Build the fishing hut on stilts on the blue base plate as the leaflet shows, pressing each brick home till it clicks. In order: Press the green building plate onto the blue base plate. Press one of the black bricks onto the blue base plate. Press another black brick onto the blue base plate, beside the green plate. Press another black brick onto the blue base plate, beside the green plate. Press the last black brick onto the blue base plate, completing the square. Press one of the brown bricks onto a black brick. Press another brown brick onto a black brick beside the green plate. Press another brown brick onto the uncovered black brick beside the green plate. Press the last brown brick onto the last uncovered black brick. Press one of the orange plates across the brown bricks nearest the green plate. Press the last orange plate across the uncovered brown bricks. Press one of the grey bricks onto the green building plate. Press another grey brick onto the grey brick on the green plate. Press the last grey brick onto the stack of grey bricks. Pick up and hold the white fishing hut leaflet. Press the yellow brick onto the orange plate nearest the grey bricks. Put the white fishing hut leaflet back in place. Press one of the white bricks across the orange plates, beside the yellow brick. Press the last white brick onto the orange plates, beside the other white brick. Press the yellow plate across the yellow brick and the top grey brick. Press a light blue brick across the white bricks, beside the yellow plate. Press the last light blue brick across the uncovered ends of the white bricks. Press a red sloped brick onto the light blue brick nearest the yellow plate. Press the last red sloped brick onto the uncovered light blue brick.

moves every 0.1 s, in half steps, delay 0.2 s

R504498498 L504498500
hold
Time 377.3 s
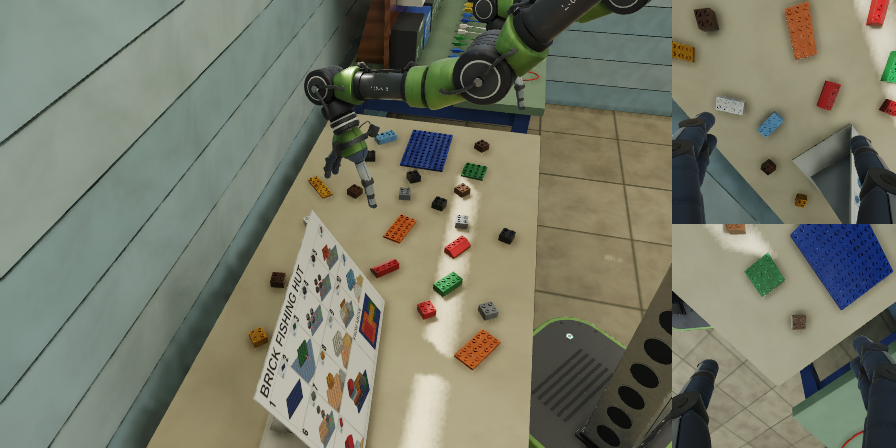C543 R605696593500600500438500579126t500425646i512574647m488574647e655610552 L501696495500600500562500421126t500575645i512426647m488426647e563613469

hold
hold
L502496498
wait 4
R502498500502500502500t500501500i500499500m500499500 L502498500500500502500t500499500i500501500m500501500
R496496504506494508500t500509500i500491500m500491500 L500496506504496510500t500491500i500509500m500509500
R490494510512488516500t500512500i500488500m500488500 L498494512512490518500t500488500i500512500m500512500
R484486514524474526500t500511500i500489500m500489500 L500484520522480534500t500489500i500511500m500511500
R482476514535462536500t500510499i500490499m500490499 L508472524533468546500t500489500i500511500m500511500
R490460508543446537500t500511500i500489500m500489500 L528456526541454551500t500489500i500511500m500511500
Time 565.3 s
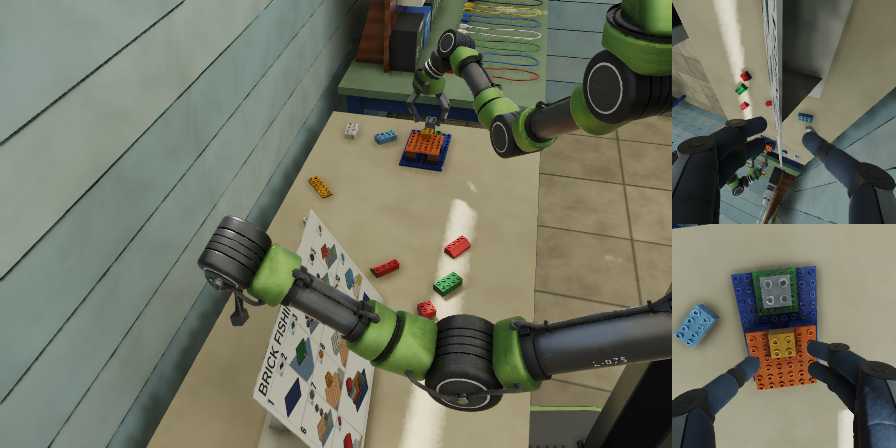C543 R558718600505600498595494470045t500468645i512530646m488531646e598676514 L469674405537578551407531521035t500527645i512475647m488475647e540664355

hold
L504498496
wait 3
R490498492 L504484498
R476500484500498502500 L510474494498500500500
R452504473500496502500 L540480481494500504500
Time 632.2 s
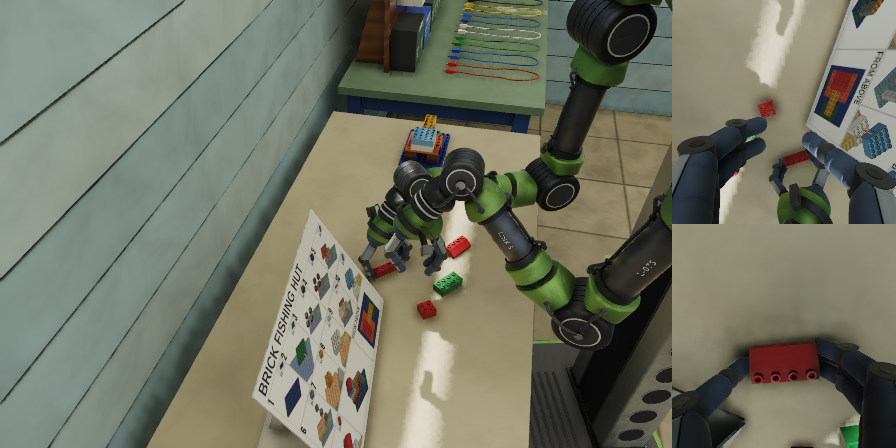C543 R520743476500600500587500549061t500460645i512539646m488539646e618705504 L532702437501600500400501498035t500527645i512475647m488475647e607703406

R502496500t500523495i500480497m500481497
R502482500m500480497
R504464506t500520496i500482497m500482497
R513448536500506500500t500518496i500484497m500484497
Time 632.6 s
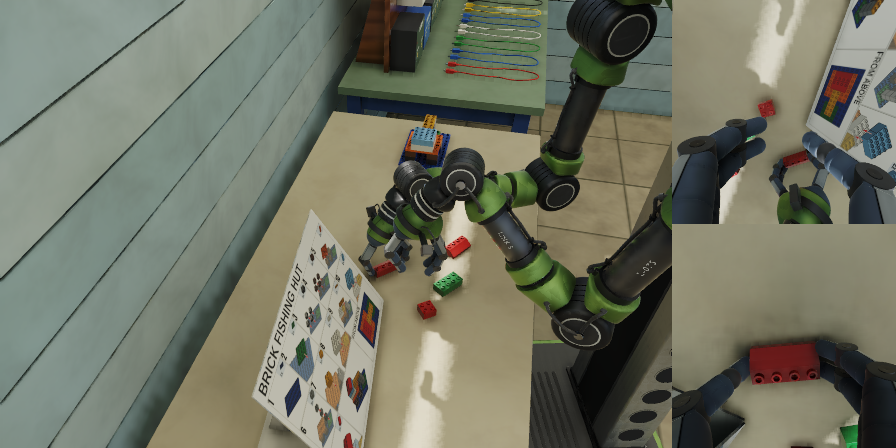C543 R520742476500600500587500549057t500463645i512537646m488537646e618705504 L532702437501600500400501498035t500527645i512475647m488475647e607703406

R523442574500510500500t500517497i500485498m500485498
R536448610500518500500t500516497
R542458629500522500500i500486498m500486498
R546466637500526498500t500515497
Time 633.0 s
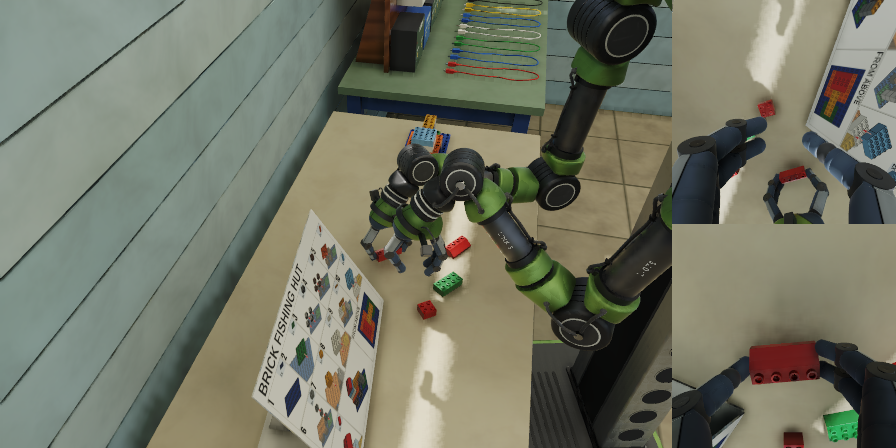C543 R523733487500600500590500544058t500462645i512538647m488537647e620705505 L532702437501600500400501498035t500527645i512475647m488475647e607703406

R546470639502528498500
R546472641502530498500
R546474641502530498500
R546474641502532498500
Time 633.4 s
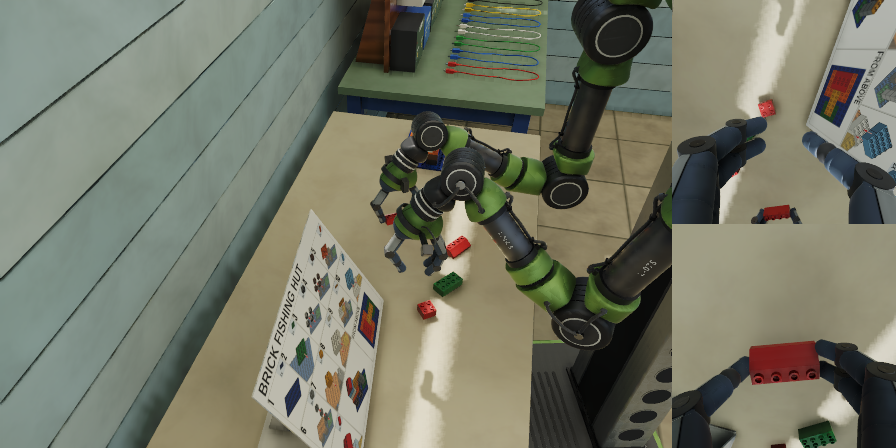C543 R531727512500600499596500528058t500462645i512538647m488537647e626705505 L533702437501600500400501498035t500527645i512475647m488475647e607703406

R546472641502532498500
R544472641502532500500
R544472643502532500500
R546474641502532498500
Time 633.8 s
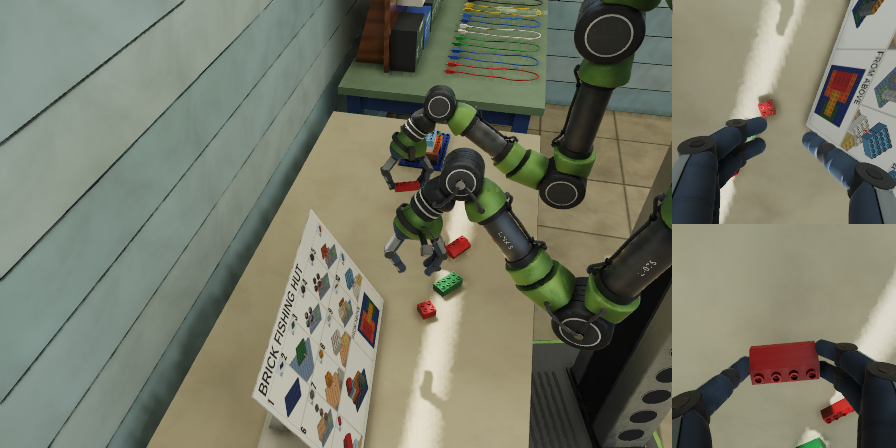C543 R539722537500600499600500509058t500462645i512538647m488537647e625705506 L532702437501600500400501498035t500527645i512475647m488475647e607703406

R546472643502532498500
R546472641502530498500
R544472641504528498500
R544476635502526498500
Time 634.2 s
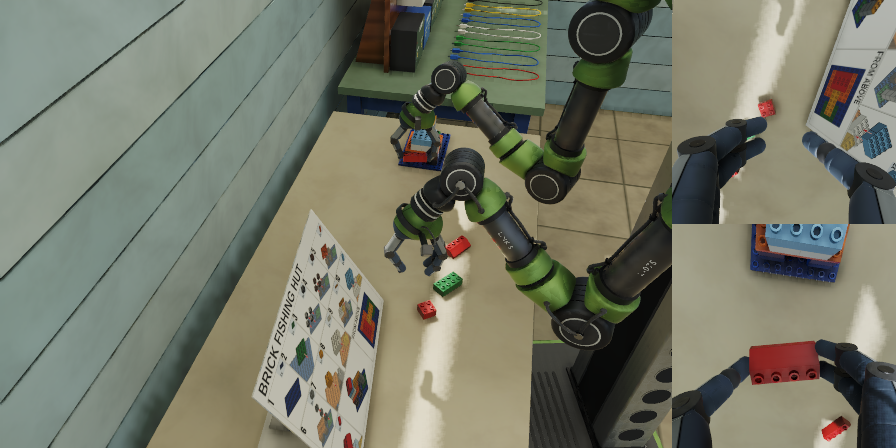C543 R546718563500600499599500490058t500462645i512538647m488537647e619705512 L532702437501600500400501498035t500527645i512475647m488475647e607703406

R540480627502524498500
R536492608502518498500
R527506586502514498500
R517518552
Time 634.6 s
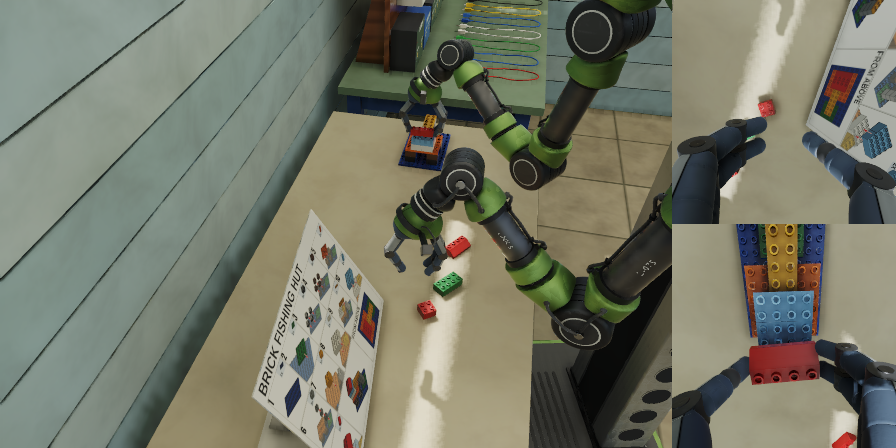C543 R553714586501600499597499475058t500462645i512538647m488537647e614703522 L532702437501600500400501498035t500527645i512475647m488475647e607703406

R508522522
R504516504
hold
hold
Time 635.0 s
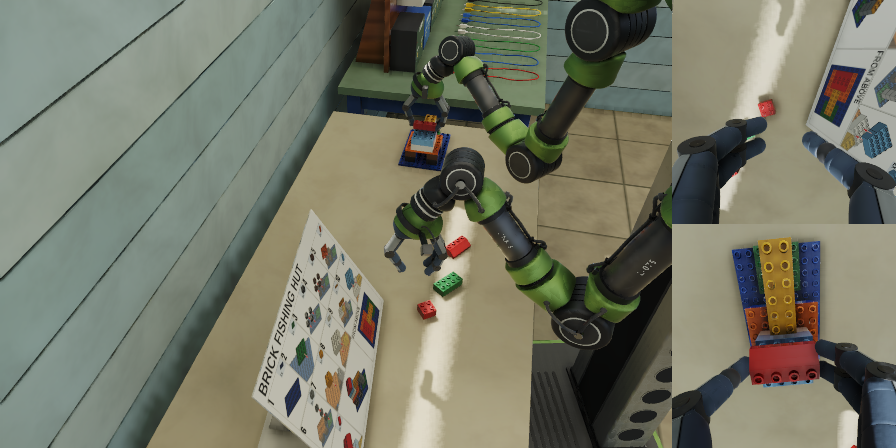C543 R555718593501600499596498472058t500462645i512538647m488537647e614703525 L532702437501600500400501498035t500527645i512475647m488475647e607703406

hold
R504502498502500502500
R504504498504500502500
R504504498
R504504496
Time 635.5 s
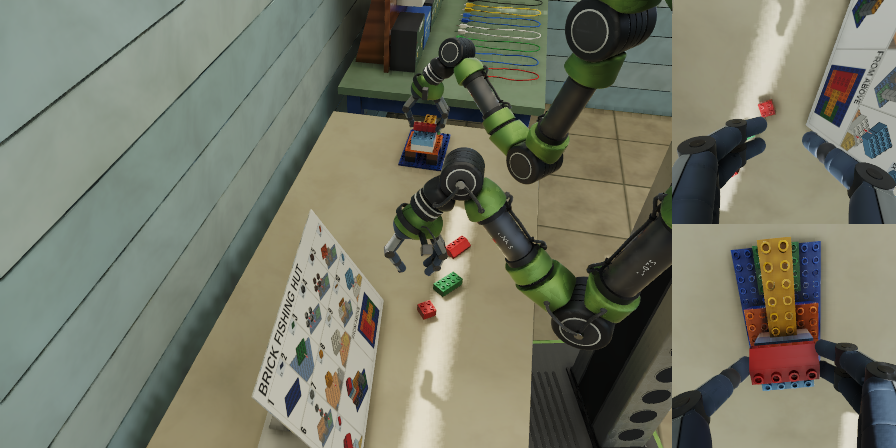C543 R556719593501600500596499472058t500462645i512538647m488537647e614703524 L532702437501600500400501498035t500527645i512475647m488475647e607703406

R504502498
R504502500
R502500502
R500500502
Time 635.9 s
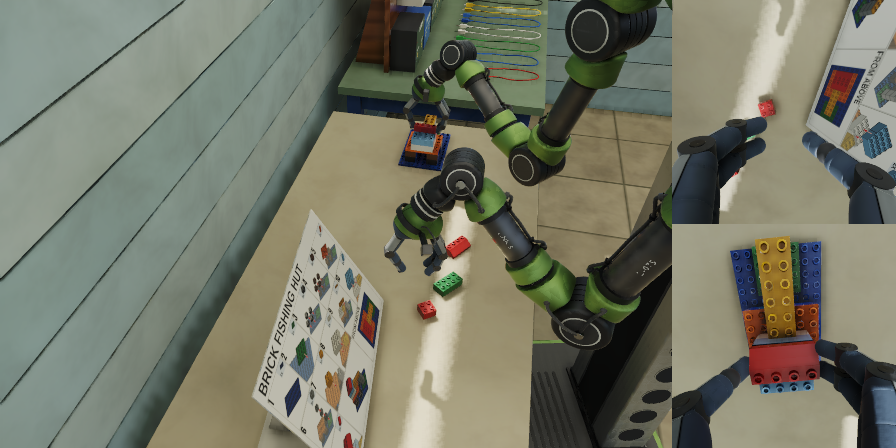C543 R556720593501600501596500472058t500462645i512537647m488537647e615703523 L532702437501600500400501498035t500527645i512475647m488475647e607702406

hold
R498500500
R498500496
R498500494
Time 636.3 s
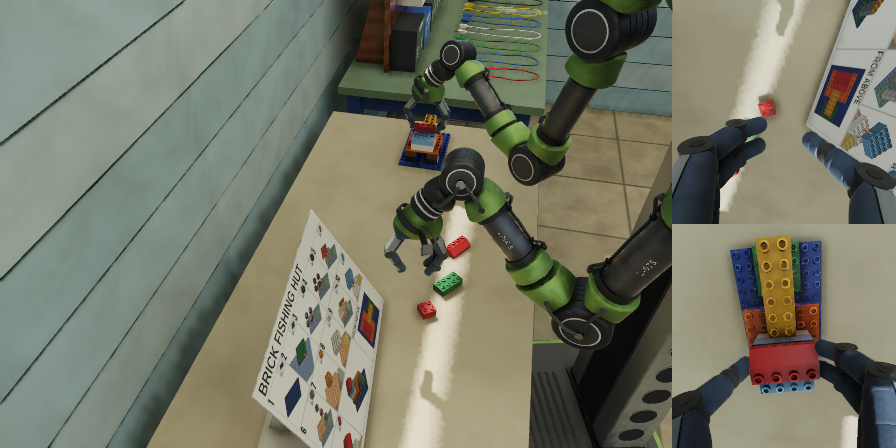C543 R556720593501600501596499472058t500462645i512537647m488537647e615703523 L533702437501600500400501498035t500527645i512475647m488475647e607702406

R502500494
R504502498
R504506498
R504508498
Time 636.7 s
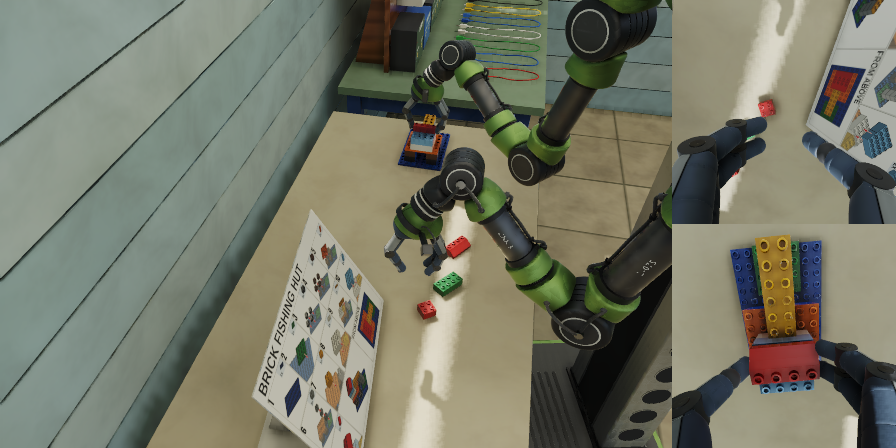C543 R555720593501600501596499472058t500462645i512537647m488537647e615703523 L532702437501600500400501498035t500527645i512475647m488475647e607702406

R504508498
hold
hold
R502502498t500508499i500493499m500493499
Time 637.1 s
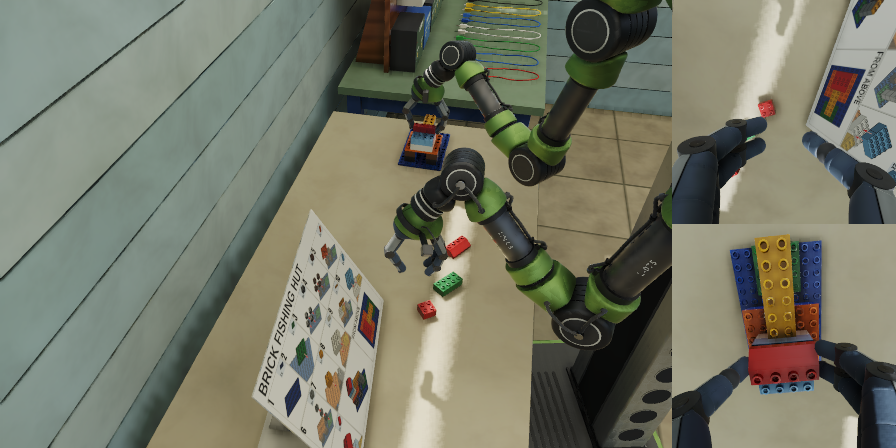C543 R556720593501600501596500472058t500462645i512537646m488537646e615703523 L533702437501600500400501498035t500527645i512475647m488475647e607702406

R504498498t500500501i500500501m500500501
R502496498t500499500i500502500m500502500
R502492498t500498500i500503500m500503500
R502482498t500497500i500504500m500504500
R504470498t500492500i500508500m500508500
R506464498
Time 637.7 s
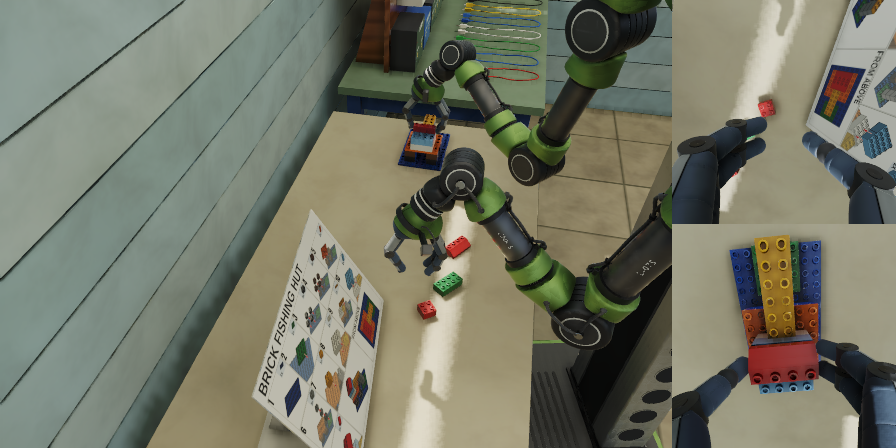C543 R556719593501600501596499472063t500459645i512539647m488539647e614703523 L532702437501600500400501498035t500527645i512475647m488475647e607703406

R512466498
R526476494t500499500
R540486489
R550496487498500502500
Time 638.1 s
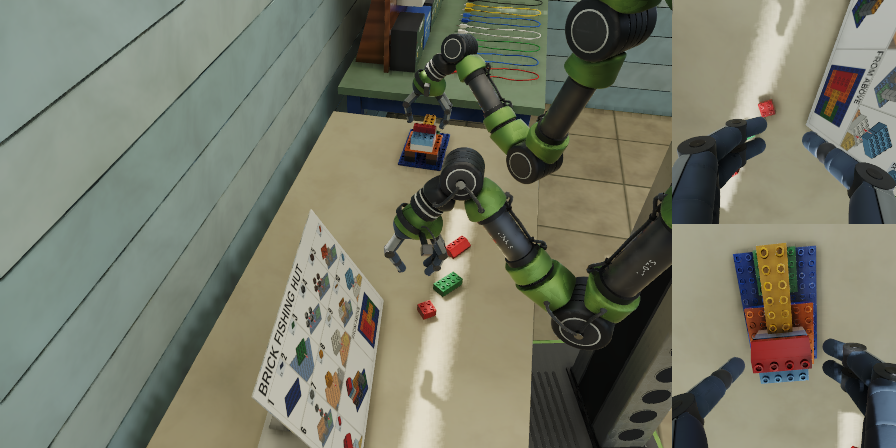C543 R557714593501600501596500472077t500452645i512546647m488546647e614703525 L532702437501600500400501498035t500527645i512475647m488475647e607703406

R552500487
R540506489
R524510492
R512516496
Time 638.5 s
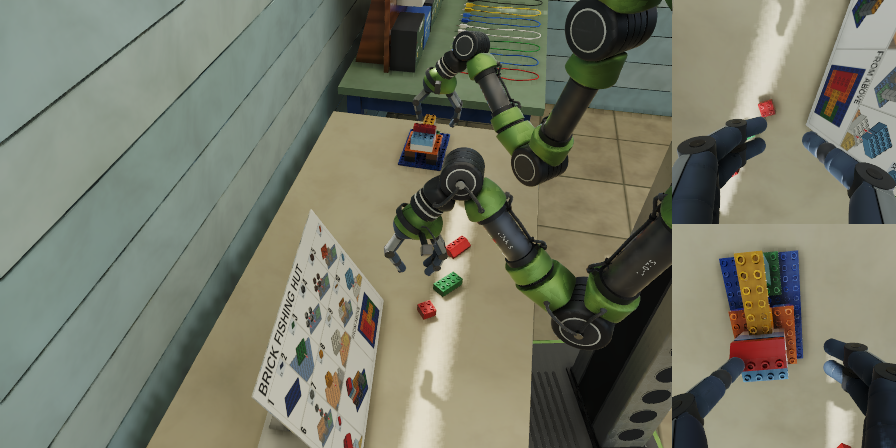C543 R565713591500600500596500472077t500452645i512547647m488547647e618704521 L533702437501600500400501498035t500527645i512475647m488475647e607703406

R506518498
R502522498
R502528498
R502534498t500500501
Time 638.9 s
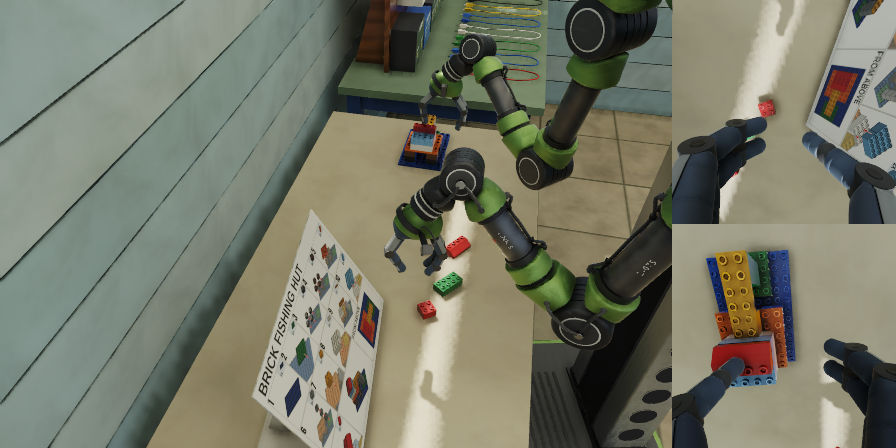C543 R567715590499600501596501472077t500452645i512547647m488547647e619704519 L532702437501600500400501498035t500527645i512475647m488475647e607702406

R502536500
R502536498
hold
Rt500500502
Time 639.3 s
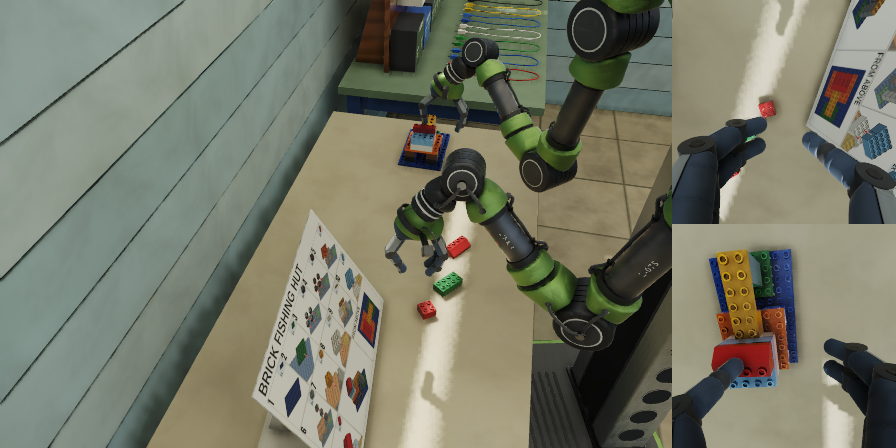C543 R567717590495600502596505472078t500452644i512547647m488547647e620704517 L533702437501600500400501498035t500527645i512475647m488475647e607702406

hold
hold
R502508500t500500502
R502488498
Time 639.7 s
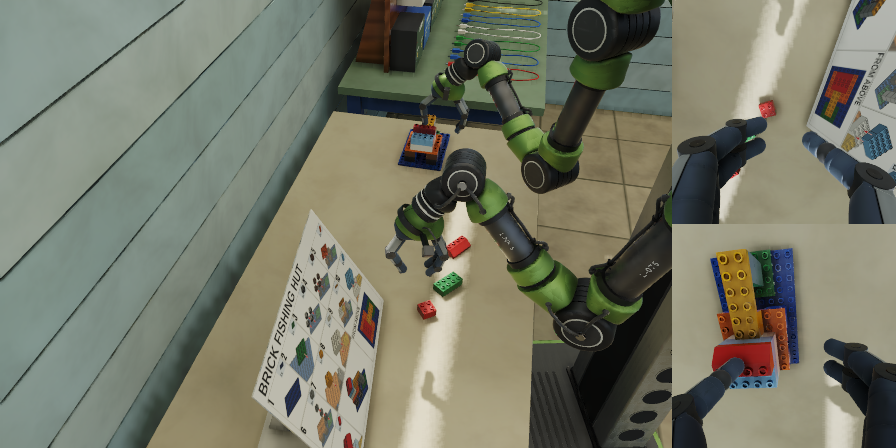C543 R567717590494600503596506472077t500452645i512547647m488547647e621704517 L533702437501600500400501498035t500527645i512475647m488475647e607702406

R500470496498500488500t500501502
R498456486500498492500
R499456446502490496500t500501500
R503468404500480496500t500500499
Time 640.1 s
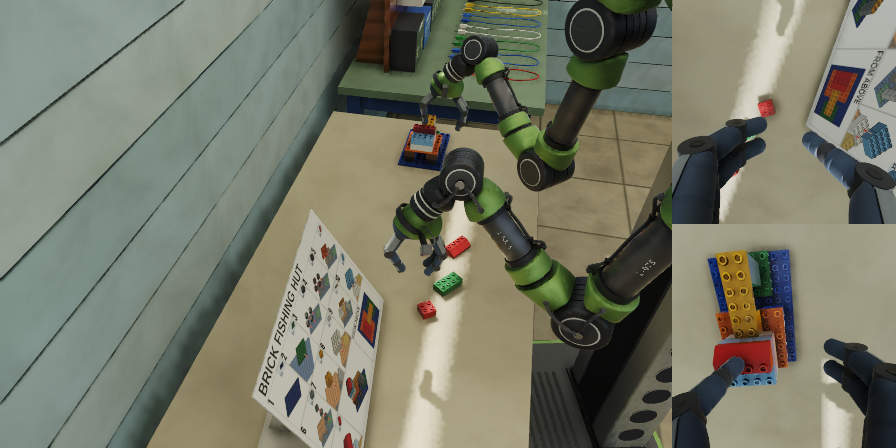C543 R567713590499600501596502472077t500452647i512547647m488547647e619704520 L532702438501600499400501498035t500527645i512475647m488475647e606703406

R502494368496472492500
R500514354494466490500
R498530348494462488500
R498534348496458486500
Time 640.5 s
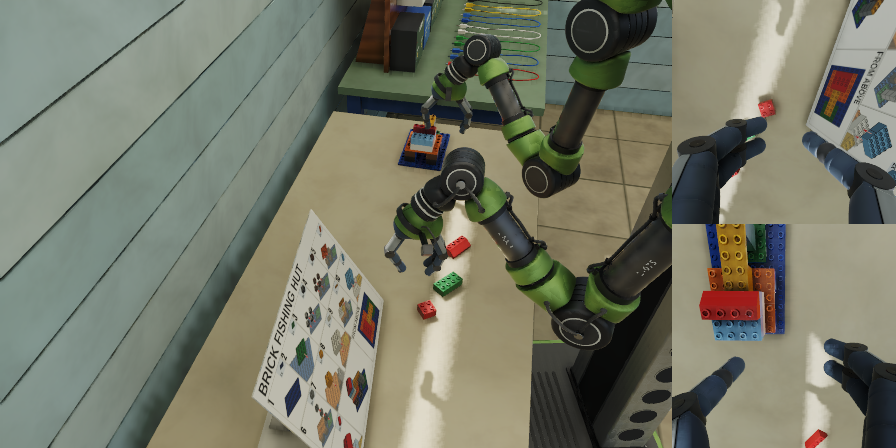C543 R567711570502600501599498487077t500452646i512547647m488547647e623705510 L533702437501600500400501498035t500527645i512475647m488475647e607703406

R494534346496454482500
R492534346496450480500
R490532344498448482500
R492532344498448488500
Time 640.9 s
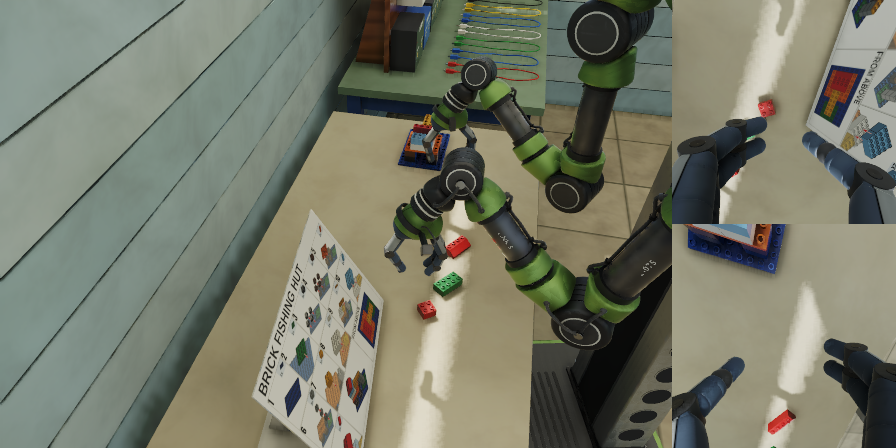C543 R566717543513599501598487514077t500452646i512547647m488547647e634705500 L533702437501600500400501498035t500527645i512475647m488475647e606702406

R498532344496450500500
R506534348494454510500
R512536354490458520500
R514538364486464524500
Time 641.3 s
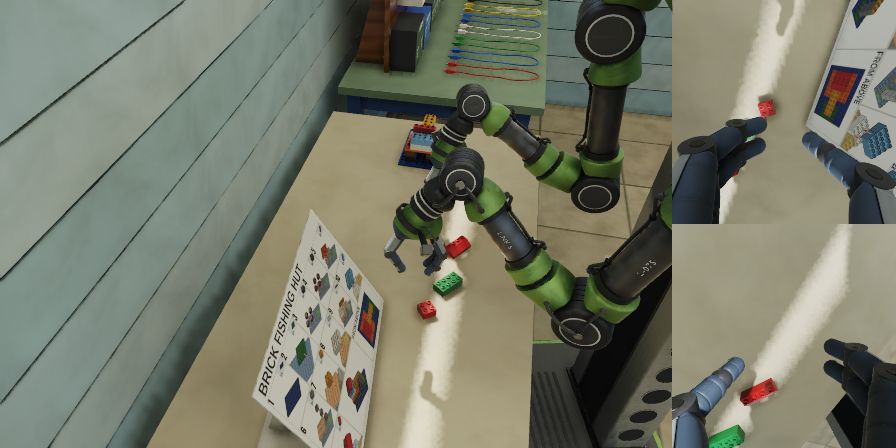C543 R565722515515599506589484543077t500452646i512547647m488547647e647703500 L532702437501600500400501498035t500527645i512475647m488475647e606702406

R512544388486472522500
R509548416488480516500
R505546450492488512500
R502538476
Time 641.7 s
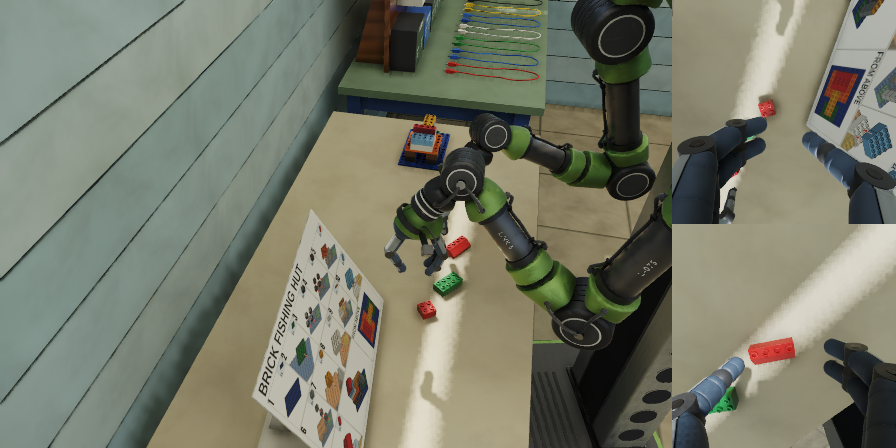C543 R567730494503600502580497560077t500452646i512547647m488547647e662698506 L533702437501600500400501498035t500527645i512475647m488475647e606702406

R502524492498500504500
hold
hold
hold
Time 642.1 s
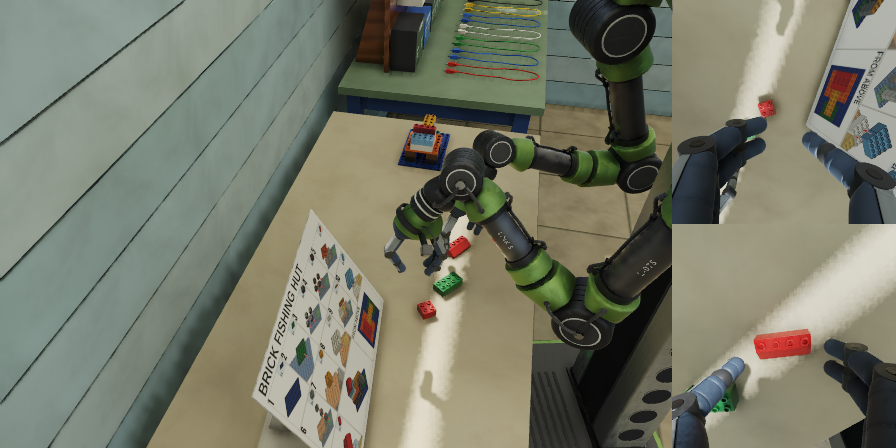C543 R567735491500600500579500562077t500452646i512547647m488547647e665697508 L532702437501600500400501498035t500527645i512475647m488475647e606702406

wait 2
R500518500500496500500
R498536500500492500500
R498542500500492500500
R500534500
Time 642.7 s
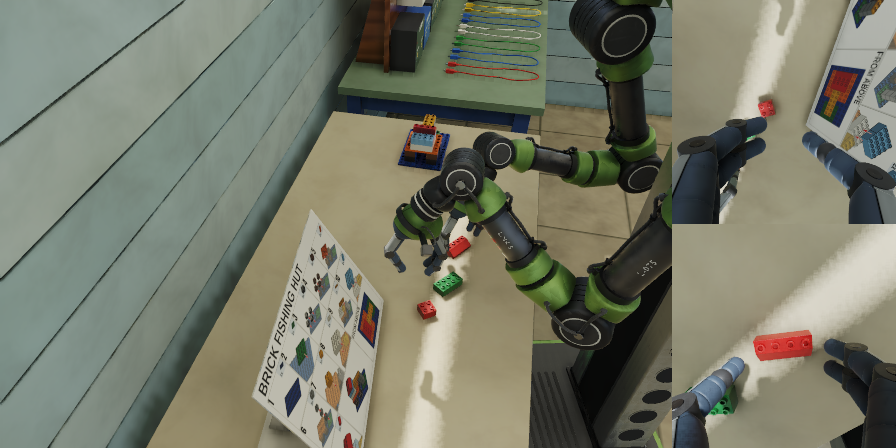C543 R566738492500600500578500563077t500452646i512547647m488547647e665697508 L532702437501600500400501498035t500527645i512475647m488475647e606702406

R502520500
hold
hold
R502500500
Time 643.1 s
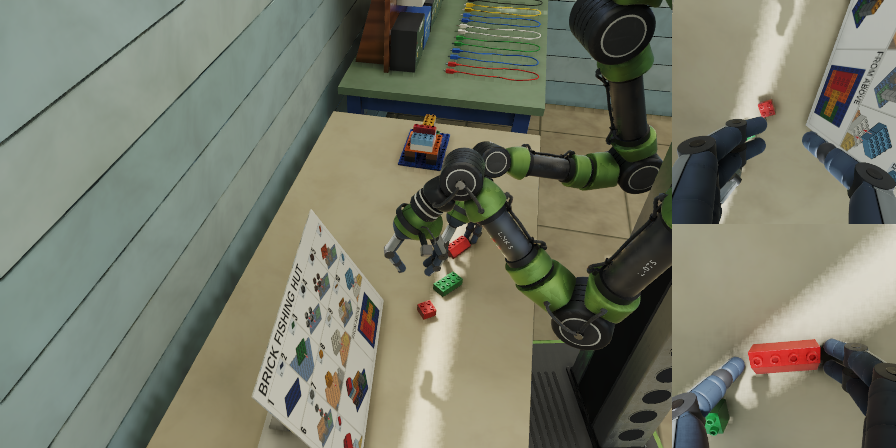C543 R566743492500600500576500565077t500452646i512547647m488547647e666697507 L532702437501600500400501498035t500527645i512475647m488475647e606702406

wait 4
R502500500
hold
hold
Rt500508500i500492500m500492500
Rt500511500i500488500m500488500
Rt500511500
Rt500506499i500495500m500495500
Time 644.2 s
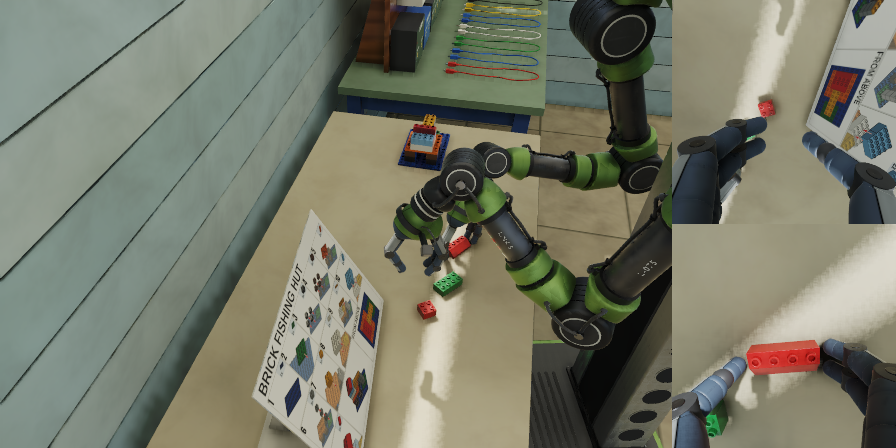C543 R566743492500600500576500565066t500458646i512542647m488541647e666697507 L532702437501600500400501498035t500527645i512475647m488475647e606702406

Rt500514497i500489499m500489499
Rt500523494i500482497m500482497
R500492500
R500476502i500480496m500480496
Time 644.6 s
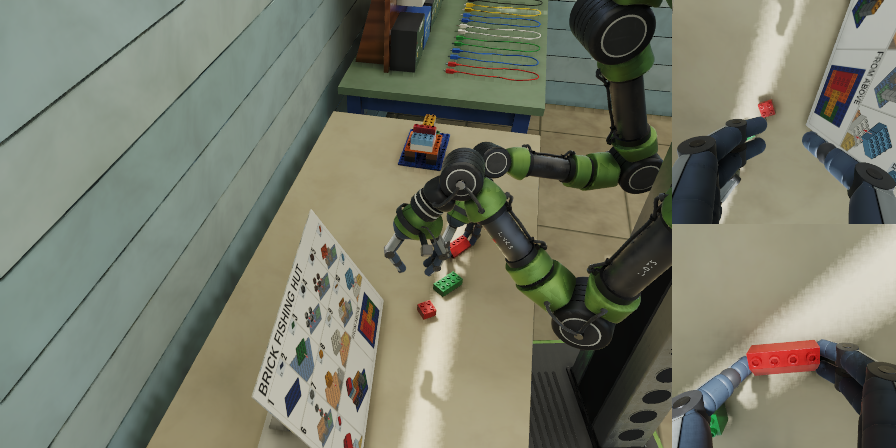C543 R566743492500600500576500565058t500463645i512538647m488538647e666697507 L532702437501600500400501498035t500527645i512475647m488475647e606702406

R496454520502504498500t500518496i500482497m500481497
R491436552506512494500t500517497i500483497m500483497
R483434588510522488500t500516497
R476442616514532484500i500485498m500484498
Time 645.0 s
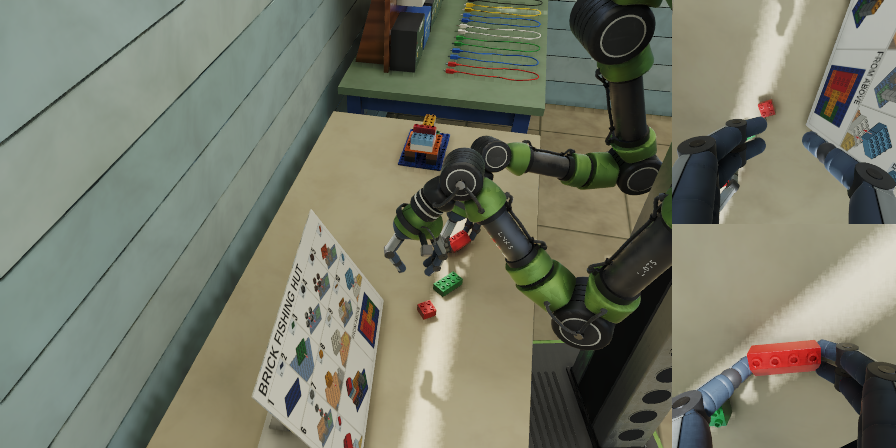C543 R566736495501600501578499563058t500463645i512538647m488538647e663698505 L533702437501600500400501498035t500527645i512475647m488475647e606702406

R472454634512540482500t500515498m500485498
R472462644508546484500
R478466648504550490500i500486498m500486498
R484466650500554500500
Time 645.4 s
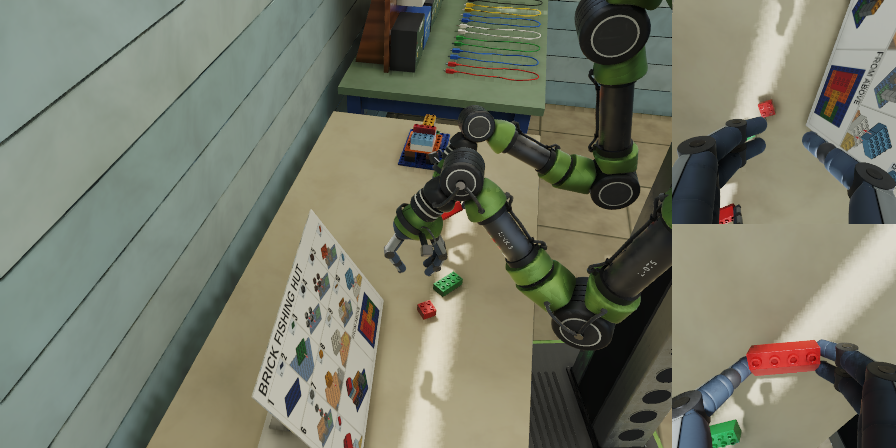C543 R561727518511599505589488543058t500462645i512538647m488537647e646703499 L532702437501600500400501498035t500527645i512475647m488475647e606702406

R488466650500556508500
R490466650500554512500
R488464648500552512500i500487498
R484460646502548512500
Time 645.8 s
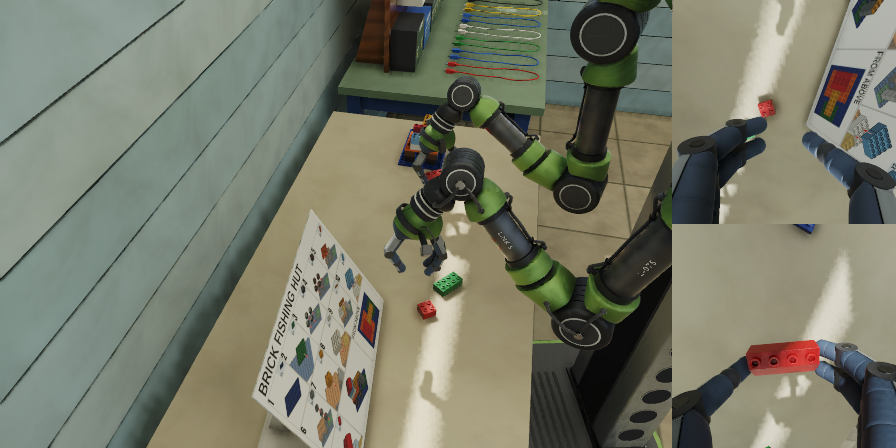C543 R558722544510600500599490512058t500462645i512537647m488537647e631705502 L533702437501600500400501498035t500527645i512475647m488475647e607703406

R482462642504544510500
R484466636506538510500
R486480620506532508500
R489498598506526506500
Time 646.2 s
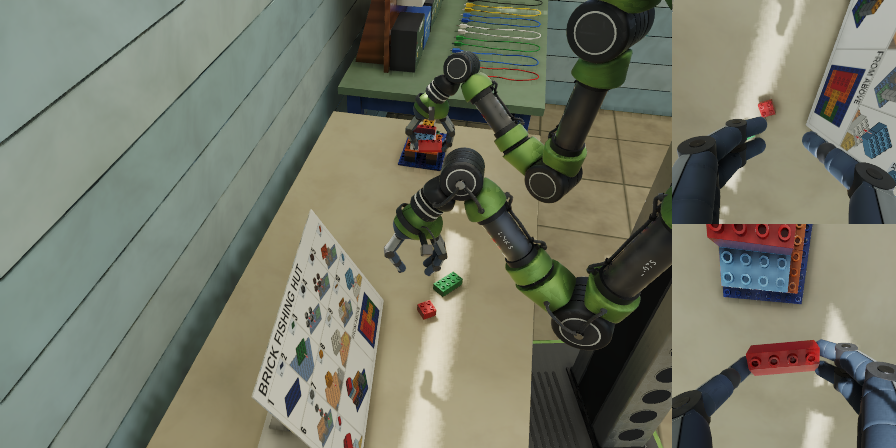C543 R555715570503600499599497484058t500462645i512537647m488537647e619705513 L532702437501600500400501498035t500527645i512475647m488475647e607703406

R491516568504518502500
R497524536
R498522514500502500500
R502514502500500500500
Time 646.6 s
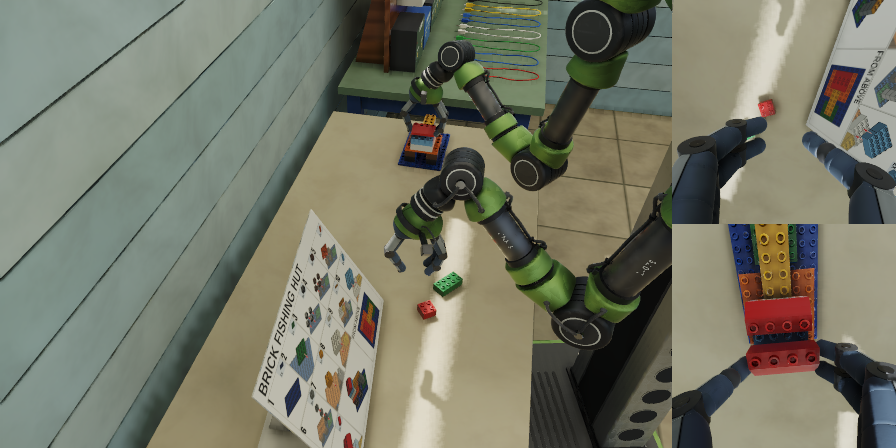C543 R553717584501600500596499472058t500462645i512537647m488537647e615704520 L532702437501600500400501498035t500527645i512475647m488475647e607703406

hold
R502500498
hold
hold
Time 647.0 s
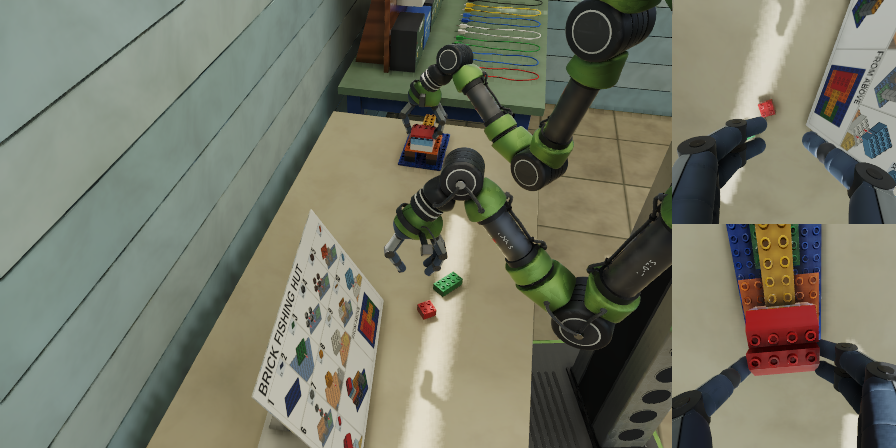C543 R553719585501600500596499472058t500462645i512537647m488537647e615704519 L532702437501600500400501498035t500527645i512475647m488475647e607703406

hold
hold
R500496496
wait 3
R504498502502502502500
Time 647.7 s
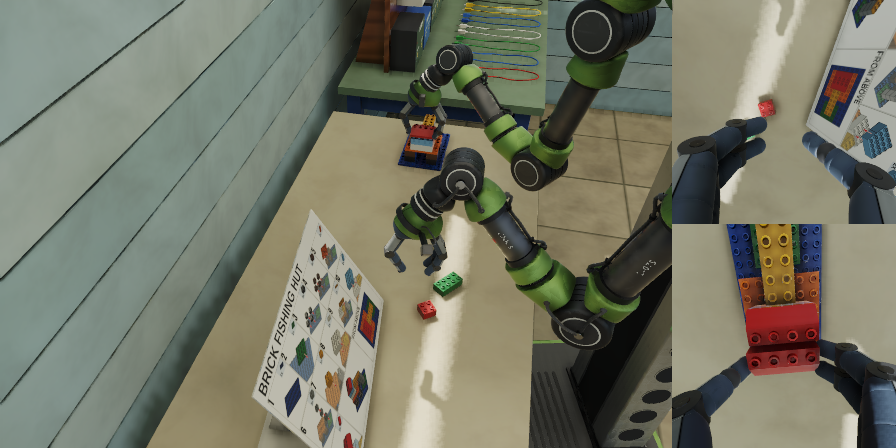C543 R552719584501600500596499472058t500462645i512537647m488537647e615704519 L532702437501600500400501498035t500527645i512475647m488475647e607703406

R506498502502502504500
R506502502
R504504500
R504506502
R502506502
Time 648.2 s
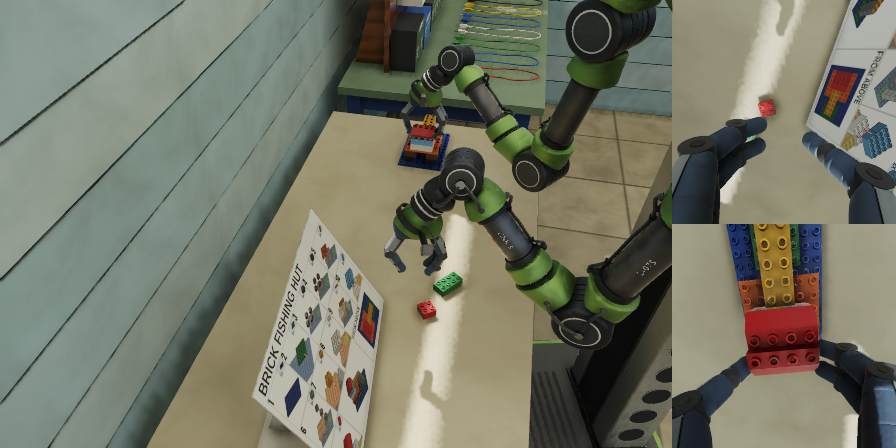C543 R553719585500600501596501471058t500462645i512537647m488537647e616704518 L533702437501600500400501498035t500527645i512475647m488475647e607703406

hold
R498502500
R498502498
R500502496
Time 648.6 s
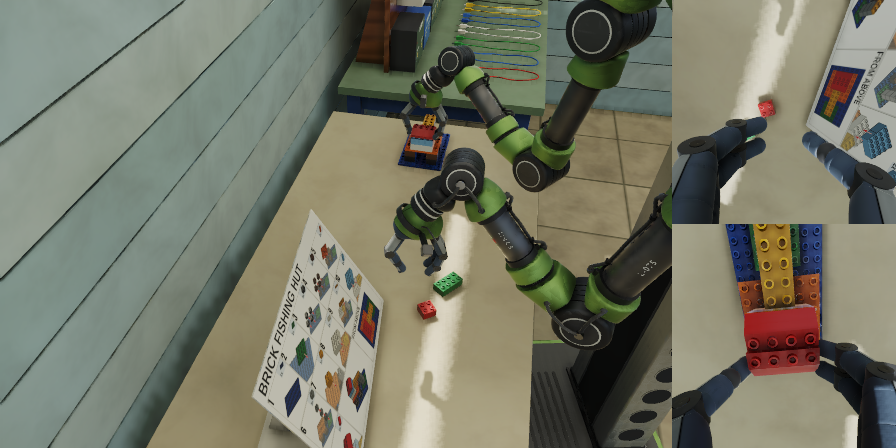C543 R553719585500600501596501471058t500462645i512537646m488537647e616704519 L533702437501600500400501498035t500527645i512475647m488475647e607702406

R502502494
R504502494
R506502496
R506502500
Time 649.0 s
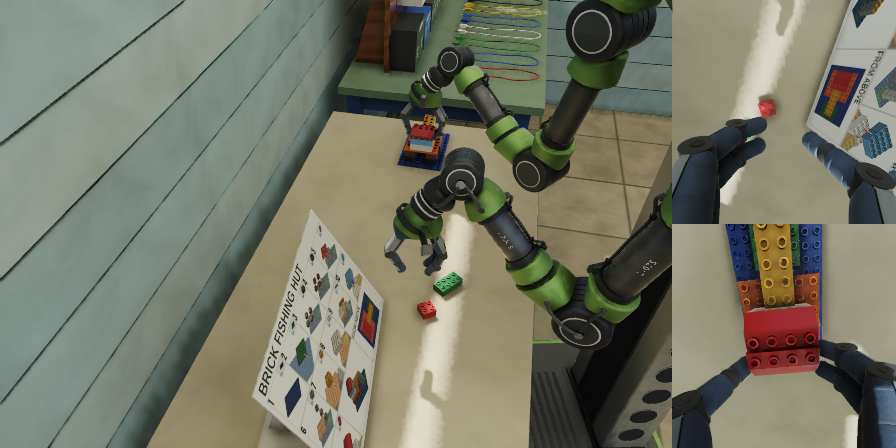C543 R553720585500600501596501471058t500462645i512537646m488537647e616704518 L532702437501600500400501498035t500527645i512475647m488475647e607703406

hold
R502504500
R502508500
R502510500
R502510500
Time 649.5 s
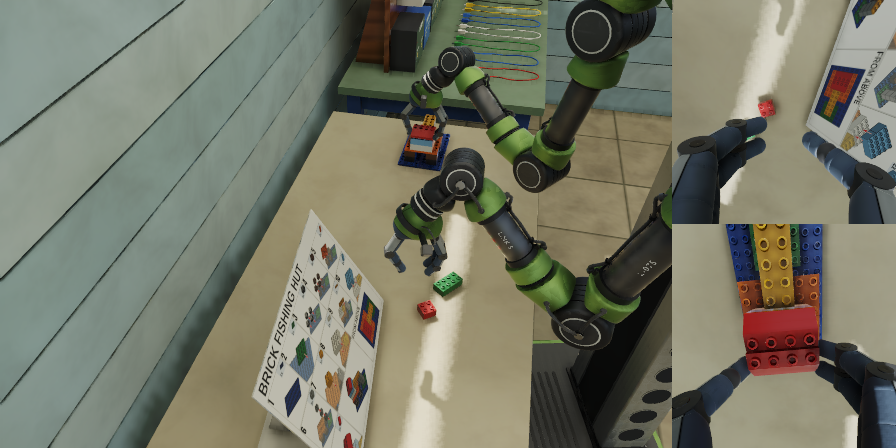C543 R553720585499600501596501471058t500462645i512537646m488537647e617704518 L532702437501600500400501498035t500527645i512475647m488475647e607702406

hold
R502510500
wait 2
R502504500t500508499i500493499m500493499
R502500500t500501500i500500501m500500501
R502498500t500498500i500501500m500501500
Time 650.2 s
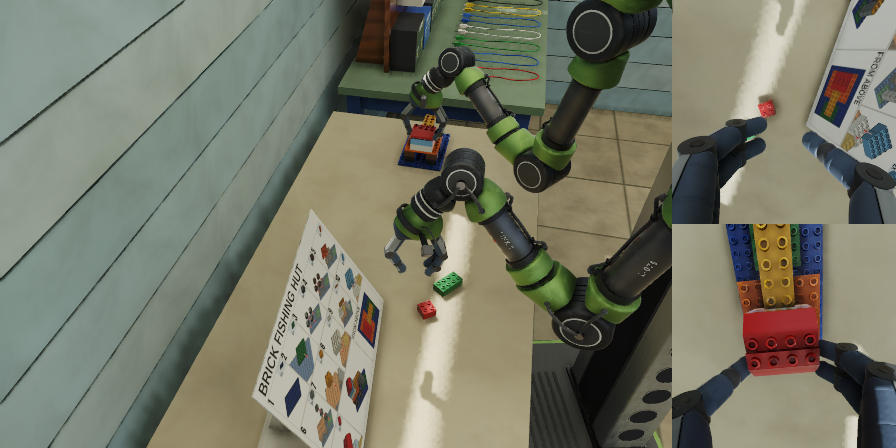C543 R553720585499600501596501471058t500462645i512537646m488537646e617704518 L533702437501600500400501498035t500527645i512475647m488475647e607702406

R502494500t500497500i500502500m500502500
R502484500t500496500i500503500m500503500
R502470498t500492500i500508500m500508500
R506462496i500507500
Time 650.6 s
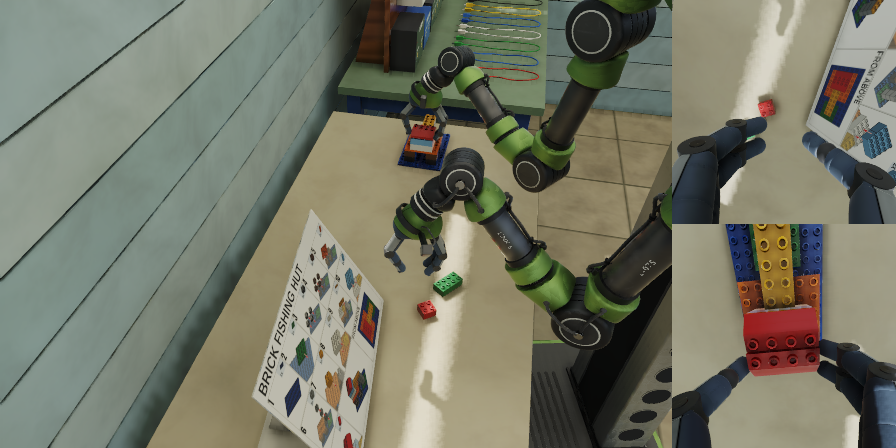C543 R553719585500600501596501471064t500459645i512540647m488540647e616704519 L532702437501600500400501498035t500527645i512475647m488475647e606703406

R512464494
R526476490
R540486485
R550496481
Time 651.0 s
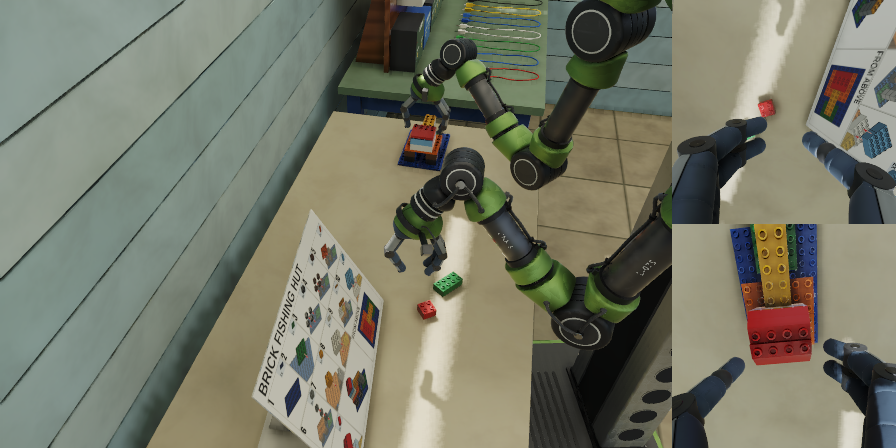C543 R555713584499600501596501471077t500452645i512546647m488547647e616704520 L532702437501600500400501498035t500527645i512475647m488475647e607702406

R552500481498498498500
R540506485
R524510492
R512516494
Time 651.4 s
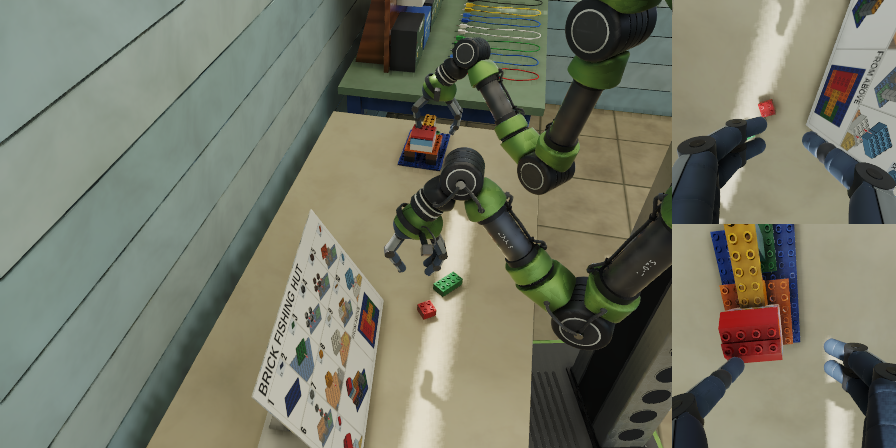C543 R563713582500600500596500472077t500452645i512547647m488547647e620705516 L533702437501600500400501498035t500527645i512475647m488475647e607702406

R506518496
R502520498
R502528498
R502534498t500500501
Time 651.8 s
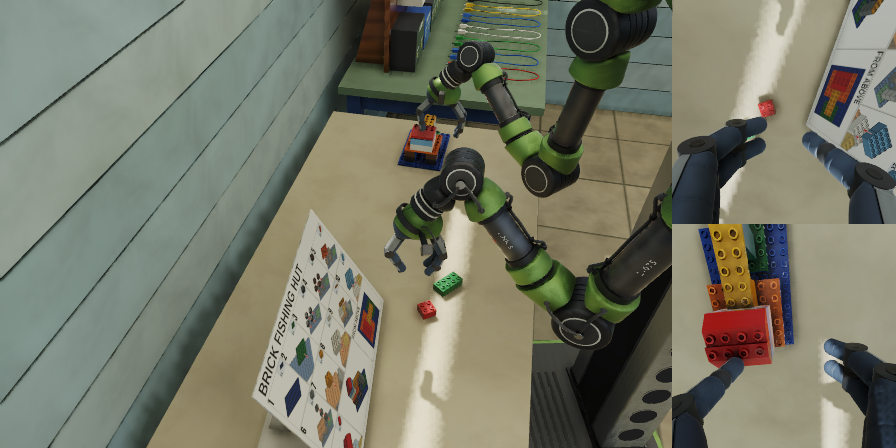C543 R564715581499600501596501472078t500452645i512547647m488547647e621705514 L533702437501600500400501498035t500527645i512475647m488475647e607702406

R502536498
hold
R502532500
hold
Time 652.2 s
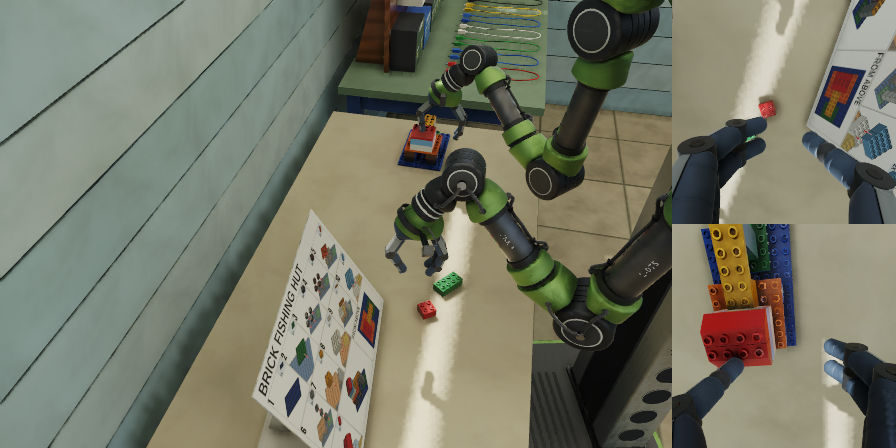C543 R564717581496600503596505472078t500452644i512547647m488547647e623705511 L533702437501600500400501498035t500527645i512475647m488475647e607702406

Rt500500502
hold
R500526500
R500508500t500500503
R500488500
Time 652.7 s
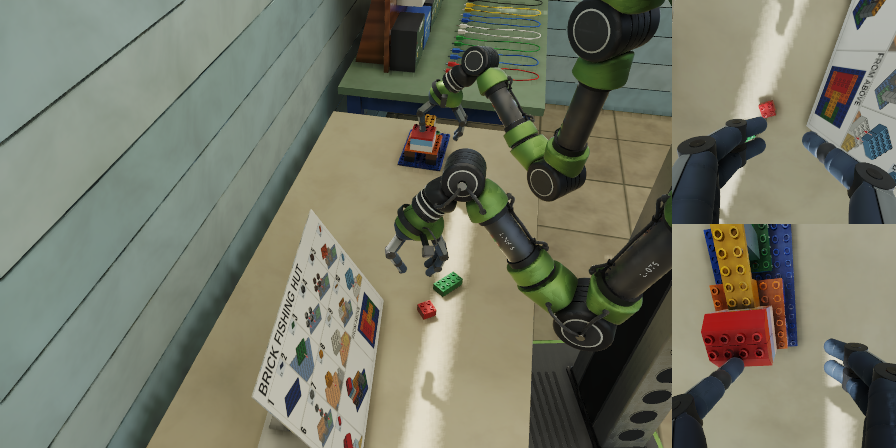C543 R564717581495600503596506472078t500452645i512547647m488547647e623705511 L533702437501600500400501498035t500527645i512475647m488475647e607702406

R500472500
R498458500
R488432504t500500499
R474410508t500500498
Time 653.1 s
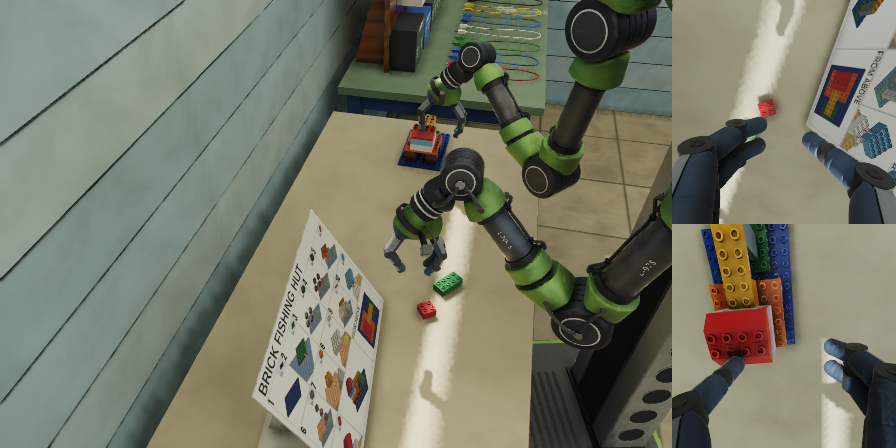C543 R564713581499600500596501472078t500452648i512547647m488547647e620705515 L532702438501600500400501498035t500527645i512475647m488475647e606703406

R452400517
R438406521
R438422523
R448438519
